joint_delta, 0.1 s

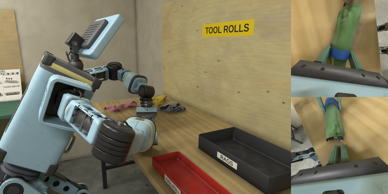R joints 99 81 -92 137 79 -29 -12, 398 -200 20, 33 67 -67, 90 -44 0, 10. L joints 130 13 -110 92 113 -57 -45, 472 -42 28, -14 -31 -94, -91 42 0, 56. Torso joints 343. Base. Camera 11 -1136 501, 37 90 -24, 92 -39 -2

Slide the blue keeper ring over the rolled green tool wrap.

R493507497505495517495501 L500500500500500500500494 B500500500
